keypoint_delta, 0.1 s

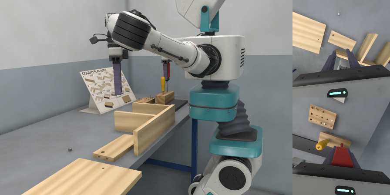R 143 244 1760, 0 100 0, 28 0 96, 42. L -114 172 926, 0 100 0, -6 0 100, 44. Base. Camera 420, -1 21 98, 100 3 0

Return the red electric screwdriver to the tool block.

R501503499502500510497500491 L500500500 B500500500
